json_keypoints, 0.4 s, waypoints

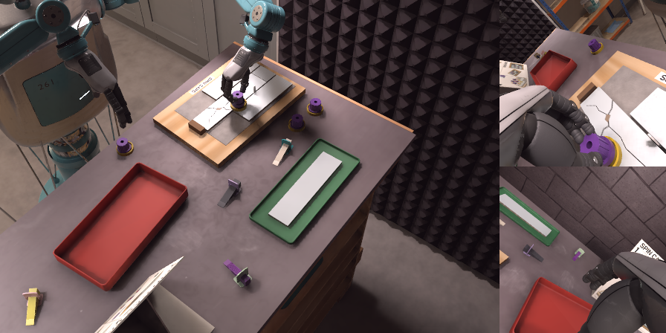R 508 -27 250, 0 0 -100, 100 0 0, 96, tips 15 -12 123, 21 106 124, 4 106 125. L 543 313 78, 0 0 -100, -5 100 0, 21, tips 15 -29 124, 24 -65 125, 6 -65 124. Base. Camera 1371 -375 1130, -47 40 -79, 69 73 -3
{"right": {"points": [507.7, -27.4, 369.7, 449.8, -27.4, 249.6, 565.8, -27.3, 249.7], "thumb": [15.0, -12.0, 123.1], "index": [21.2, 105.6, 124.3], "middle": [4.0, 106.3, 125.3]}, "left": {"points": [542.2, 313.3, 198.0, 541.7, 333.6, 78.0, 543.7, 292.9, 78.0], "thumb": [15.5, -29.1, 123.9], "index": [24.3, -64.8, 124.6], "middle": [6.3, -64.8, 124.2]}, "base": [0.0, 0.0, 0.000]}

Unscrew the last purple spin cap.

{"right": {"points": [508.5, -27.2, 369.6, 450.5, -27.2, 249.6, 566.5, -27.2, 249.6]}, "left": {"points": [542.9, 312.8, 191.1, 537.9, 324.5, 71.1, 547.2, 301.4, 71.0], "thumb": [17.8, -53.0, 116.4], "index": [22.2, -55.9, 122.6], "middle": [6.3, -55.9, 121.2]}}
